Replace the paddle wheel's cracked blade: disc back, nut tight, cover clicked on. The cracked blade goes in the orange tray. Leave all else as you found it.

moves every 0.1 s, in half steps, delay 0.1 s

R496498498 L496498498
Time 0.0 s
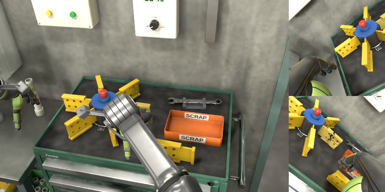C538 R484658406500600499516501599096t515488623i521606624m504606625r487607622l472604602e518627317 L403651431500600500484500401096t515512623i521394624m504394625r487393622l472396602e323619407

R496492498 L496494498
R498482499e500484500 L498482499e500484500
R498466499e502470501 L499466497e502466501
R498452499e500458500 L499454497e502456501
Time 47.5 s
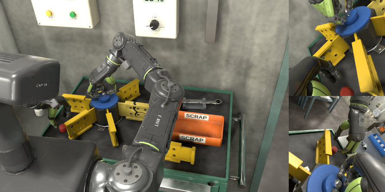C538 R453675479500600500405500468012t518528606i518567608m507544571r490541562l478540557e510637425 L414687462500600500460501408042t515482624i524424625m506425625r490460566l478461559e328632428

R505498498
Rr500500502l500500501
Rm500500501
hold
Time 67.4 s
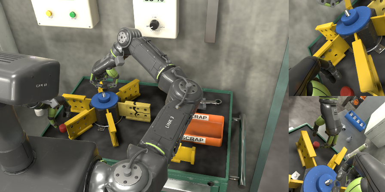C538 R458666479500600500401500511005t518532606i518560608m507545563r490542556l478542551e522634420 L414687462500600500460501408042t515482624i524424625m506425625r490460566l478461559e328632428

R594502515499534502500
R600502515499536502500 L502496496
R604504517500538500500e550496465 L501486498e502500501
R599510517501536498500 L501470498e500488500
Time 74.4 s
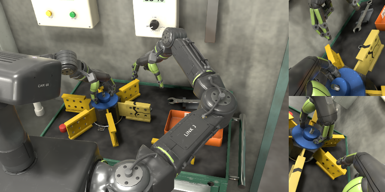C538 R495665486500600500416500555096t515488623i524606624m506606625r490540566l479539559e541633407 L453675478500600500431500427048t515485624i524422625m506421625r490460566l478461559e360627444

Lt500496500i500504500m500504500
Li500504500m501500500
Lt500501500i500499500
Lt500493499i499502500m500504499r500500499
Lt501485497i499506499m499508498r500500497l501500497
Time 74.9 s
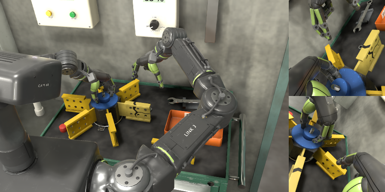C538 R495665487500600500416500555096t515488623i524606624m506606625r490540566l479539559e541633407 L453675478500600500431500427042t515482624i524424625m507424625r490460566l478461559e360627444

Lt501480496i499510499m499510498
Lt501482496r500500497
Lt501481496i499511498m500511497r500500497l501500498
Lr500500497l501499498
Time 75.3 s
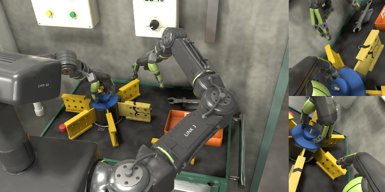C538 R495665486500600500416500555096t515488623i524606624m506606625r490540566l479539559e541633407 L453675478500600500431500427038t515479624i524426625m506426625r490460562l479461556e360627444

Lr500500497l500500498
Li499510498r500500497l500500498
hold
R495498496500504500500t500514501i500489501m500491500 L497494497r500499498l500499498
R492498492500512500500t500517501i500485501m500488500 L497486497
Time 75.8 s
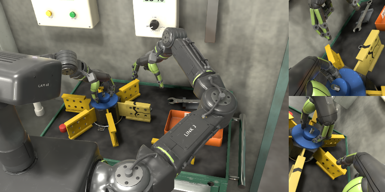C538 R495665487500600500416500555096t515488623i524606624m506606625r490540566l479539559e541633407 L453675478500600500431500427038t515480624i524426625m506426625r490460559l479460553e360627444

R489498491500522500500t499515501i500487500m500488500 L497474497
R486500487500530500500t499514500i500489500m500488500 L497466497r499499499l500499499e505478498
R481500483500534500500t500514500i500488500m500488500 L497462497
R479500482502536501500t500512500i500488500m500488500 L497462497
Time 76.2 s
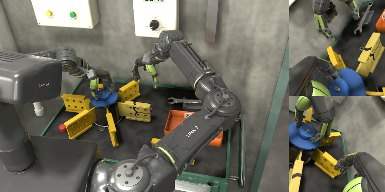C538 R493665485500600500426500567068t515507624i524589625m506591625r490540566l479539559e544632405 L453671478500600500431500427038t515480624i524426625m506426625r490459557l478459552e360624444

R479502482502536501500t500504500i500490500m500488500 L497460497r500498499
R481502483500536500500t500502500i500495500m500495500 L497456497
R480502485500536500500t500502500i500497500m500495500 L486456496
R480500485502536501500m500499500 L453464493
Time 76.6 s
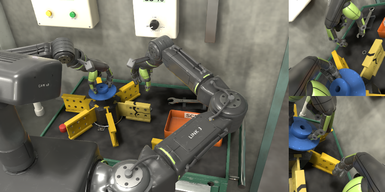C538 R490666482500600500446500584044t515517624i524575625m506577625r490540566l479539559e547631401 L453663478500600500431500427038t515480624i524426625m506426625r490458556l478458551e361620443

R481502483499538502500t500499500 L420476489
R479502482499538502500t500503500i500498500m500498500 L401486488e415506470
R479502484500536500500t500501500i499500500m500499500 L397492486e414506463
R480502485500536500500i500501500 L405494487e422506460
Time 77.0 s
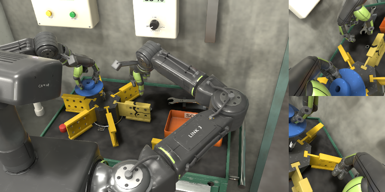C538 R486667479500600500471500596041t515519624i524574625m506575625r490540566l479539559e547628401 L439658476500600500431500427038t515480624i524426625m506426625r490457556l478458551e348619439

R480502485500538500500t500499500i500501500 L420496489e437512464
R483502484500538500500 L445494491
R485502485500536500500 L470496494
R485504485499536502500 L488498497
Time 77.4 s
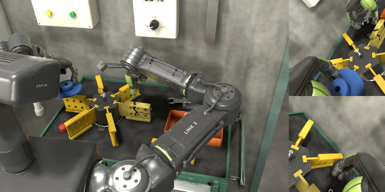C538 R482668476500600501499499600040t515519624i524574625m506575625r490540566l479539559e543626404 L422657474501600500431500427038t515480624i524426625m506426625r490457556l478458551e333621431

R485504485499534502500
R488502486500530500500
R490500487500522500500e481486514
R495500491500512500500e488490508
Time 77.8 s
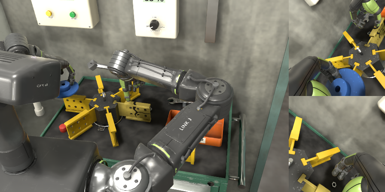C538 R479669473500600500524500597040t515519624i524574625m506575625r490540566l479539559e539625408 L420657474500600500431500427038t515480624i524426625m506426625r490457556l478458551e332622430

hold
R501498498
hold
hold
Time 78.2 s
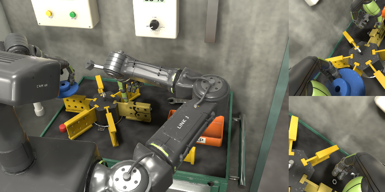C538 R478669472500600500529500596040t515519624i524574625m506575625r490540566l479539559e538624409 L420657474500600500431500427038t515480624i524426625m506426625r490457556l478458551e332622430

hold
R502498496 L502498496
L503498497
hold
hold
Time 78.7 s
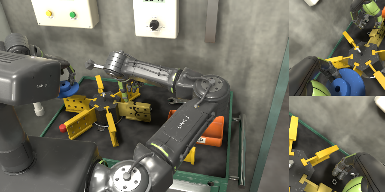C538 R478669472500600500529500596040t515519624i524574625m506575625r490540566l479539559e538624409 L420657474500600500431500427038t515480624i524426625m506426625r490457556l478458551e332622430

hold
R503506497
R506518496
R506532496
R506542496
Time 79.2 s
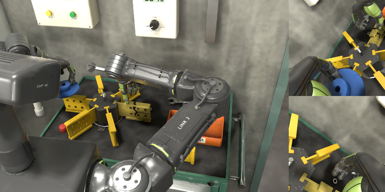C538 R479672472500600500529500596040t515519624i524574625m506575625r490540566l479539559e538625409 L420657474500600500431500427038t515480624i524426625m506426625r490457556l478458551e333622430

R503546497
R502544496
R500536496
R499524497 Lt500481495
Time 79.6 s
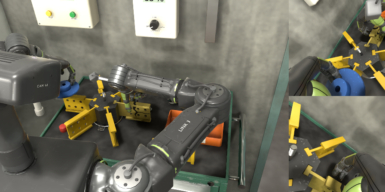C538 R480682472500600500529500596040t515519624i524574625m506575625r490540566l479539559e539630409 L420657474500600500431500427038t515480624i524426625m506426625r490457556l478458551e332622430

hold
R501502498
Rt500505500i500495500m500495500
hold
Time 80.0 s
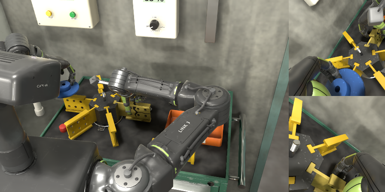C538 R479684472500600500529500596040t515519624i524574625m506574625r490540566l479539559e539632409 L420657474500600500431500427038t514480624i524426625m506426625r490457556l478458551e332622430

Rt500505500i500495500m500495500
Rt500504500i500495500m500495500
Rt500504500i500495500m500495500
Rt500504500i500495500m500495500
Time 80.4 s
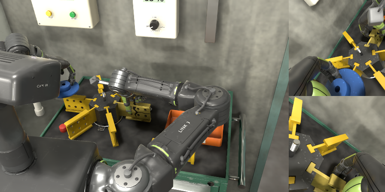C538 R480684472500600500529500596027t515525624i524567625m506567625r490540566l479539559e539632409 L420657474500600500431500427038t514480624i524426625m506426625r490457556l478458551e332622430

Rt500505500i500495500m500495500
Rt500505500i500495500m500495500
Rt500504500i500495500m500495500
Rt500505500i500495500m500495500
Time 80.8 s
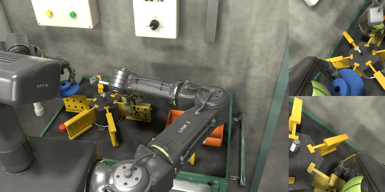C538 R480684472500600500529500596015t515531625i524561626m506561625r490540566l479539559e539632409 L420657474500600500431500427038t514480624i524426625m506426625r490457556l478458551e332622430

Rt500505500i500494500m500495500 Lt502481496
Rt500505500i500494500m500495500
Rt500505500i500494500m500495500
Rt500502500
